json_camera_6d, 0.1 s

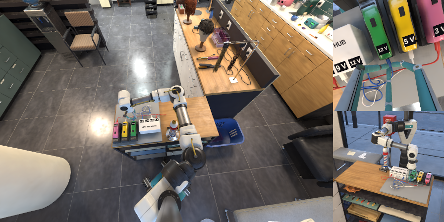R -290 66 1075, 2 56 83, -74 -55 39, 4, tips 0 -5 197, 13 9 199, -4 3 199. Base. Head -42 60. Camera 1025, 0 -49 -87
{"arm": {"position": [-0.290, 0.066, 1.075], "rotation": [-0.678, 0.617, -0.400, -0.735, -0.553, 0.392], "gripper": 0.004, "thumb": [0.000, -0.005, 0.197], "index": [0.013, 0.009, 0.199], "middle": [-0.004, 0.003, 0.199]}, "base": [0.000, 0.000, 0.000], "head": [-0.734, 1.048]}

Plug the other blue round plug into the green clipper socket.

{"arm": {"position": [-0.290, 0.075, 1.070], "rotation": [-0.677, 0.608, -0.415, -0.736, -0.538, 0.411], "gripper": 0.007, "thumb": [0.000, 0.004, 0.193], "index": [-0.008, -0.008, 0.188], "middle": [0.013, -0.006, 0.191]}, "base": [0.000, 0.000, 0.000], "head": [-0.733, 1.048]}
